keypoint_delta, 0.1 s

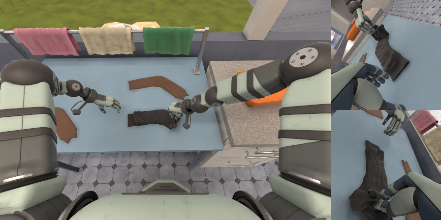R 44 600 340, 0 100 -2, -81 1 59, 2, tips 14 29 105, 18 43 106, 5 44 105, -11 40 103. L -276 602 377, 0 100 1, -99 1 -13, 56, tips 12 -5 105, 18 -74 105, 3 -74 105, -10 -74 102. Base. Head 0 57. Camera 1478, 0 84 54, 100 0 0

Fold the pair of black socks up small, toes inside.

R494500503497500505504499500t505540475i498476487m499488493r500498499 L500500500504500501495500500t500500500i500500500m500500500r500500500 B500500500
